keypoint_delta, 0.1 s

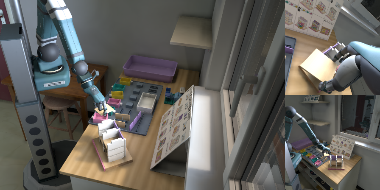R -181 758 956, 6 100 4, 67 0 -75, 42, tips 15 7 125, 15 84 125, 6 45 63. Base. Camera 948, 3 56 83, 100 -5 0

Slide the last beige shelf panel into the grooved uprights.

R468501445516500490485500505t501513499i501488499m500500500 B500500500
